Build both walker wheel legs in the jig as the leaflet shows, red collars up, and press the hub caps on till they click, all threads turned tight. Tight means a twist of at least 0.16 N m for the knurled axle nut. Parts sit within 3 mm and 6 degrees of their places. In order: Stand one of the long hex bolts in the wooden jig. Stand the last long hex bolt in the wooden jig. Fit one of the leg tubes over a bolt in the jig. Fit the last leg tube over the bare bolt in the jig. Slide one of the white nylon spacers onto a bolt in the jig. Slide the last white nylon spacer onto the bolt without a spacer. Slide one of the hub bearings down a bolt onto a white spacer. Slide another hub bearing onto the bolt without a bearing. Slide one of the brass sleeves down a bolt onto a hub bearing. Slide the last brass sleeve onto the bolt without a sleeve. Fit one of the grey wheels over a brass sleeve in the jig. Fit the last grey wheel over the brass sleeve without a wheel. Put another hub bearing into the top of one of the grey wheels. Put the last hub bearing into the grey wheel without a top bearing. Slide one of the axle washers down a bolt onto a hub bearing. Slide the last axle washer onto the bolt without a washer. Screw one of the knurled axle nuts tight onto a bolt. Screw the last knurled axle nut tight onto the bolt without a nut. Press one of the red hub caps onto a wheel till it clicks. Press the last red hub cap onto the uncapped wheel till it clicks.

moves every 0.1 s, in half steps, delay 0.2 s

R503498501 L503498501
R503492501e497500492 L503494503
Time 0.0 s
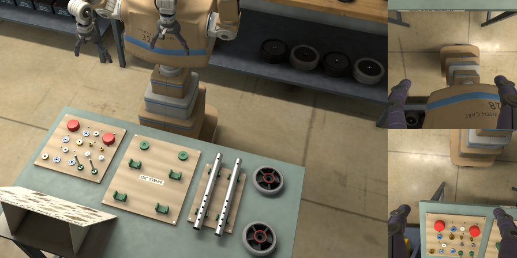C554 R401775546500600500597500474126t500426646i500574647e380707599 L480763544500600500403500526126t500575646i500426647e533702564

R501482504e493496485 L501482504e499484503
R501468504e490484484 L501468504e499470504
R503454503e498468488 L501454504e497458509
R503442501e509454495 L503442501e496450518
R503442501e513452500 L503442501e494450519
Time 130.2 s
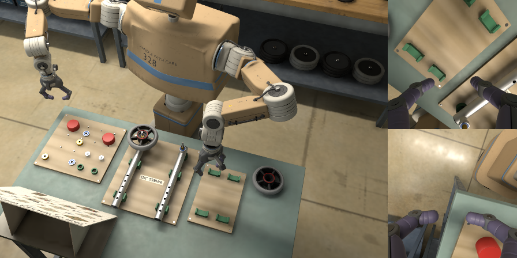C554 R355824530500600500600500492038t500473630i500527630e352732578 L521808430500600500414500450056t500537646i500464646e570716436

L565522461498498501500
L542514475
L518504490
hold
L501498502499500498500
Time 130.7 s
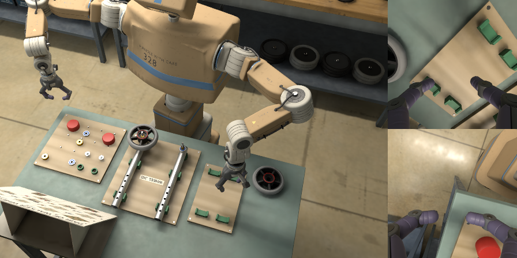C554 R356824530500600500600500492038t500473630i500527630e352732578 L539815418499600500414499449056t500537646i500464646e584723440

hold
hold
L501496502
hold
L498496501
hold
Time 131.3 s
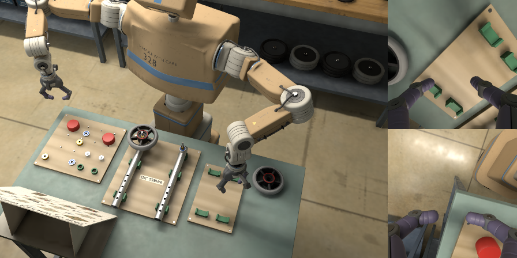C554 R356824530500600500600500492038t500473630i500527630e352732578 L540815418500600500414500449056t500537646i500464646e583723440

hold
hold
B499502504
B495507518
B489513537
B485518551
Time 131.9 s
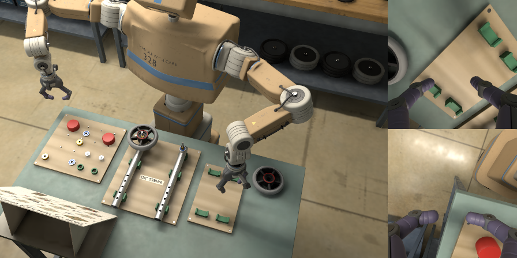C554 R356824529500600500600500493038t500473630i500527630e352732578 L540815418500600500414500449056t500537646i500464646e584723440

B483521558
B483520556
B487515543
L494496502 B493509526
hold
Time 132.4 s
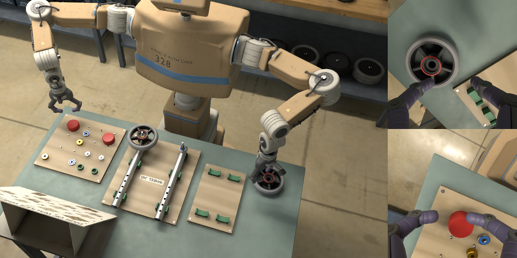C554 R371823510499600500600501509038t500473630i500527630e359732557 L571815431500600500424500435056t500537646i500464646e610723460

hold
hold
hold
hold
hold
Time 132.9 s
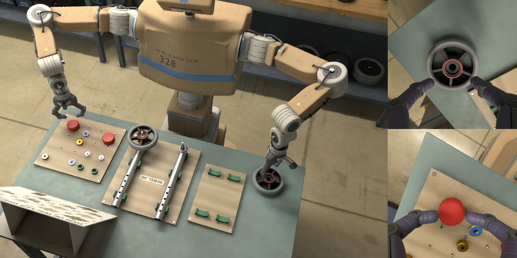C554 R375824504500600500599500514038t500473630i500527630e361732551 L578815435500600500427500432056t500537646i500464646e616723466

hold
L499522498500512500500e494520489
L501546496500522500500e493530485
L503554495500522500500e493534485
L501544497498514501500e494534489
